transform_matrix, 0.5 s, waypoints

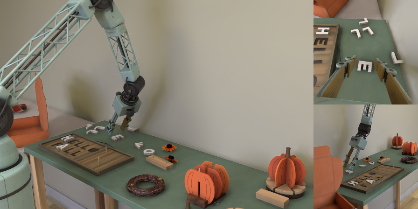R 782 206 61, 10 57 -82, 98 -17 -1, 68. Camera -455 -1296 760, 69 67 -28, 69 -73 -3
matrix: 0.147 0.985 0.095 0.782 0.805 -0.175 0.566 0.206 0.574 -0.006 -0.819 0.061; gripper: 0.068

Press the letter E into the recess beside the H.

matrix: 0.150 0.983 0.108 0.782 0.807 -0.185 0.561 0.206 0.572 0.003 -0.821 0.044
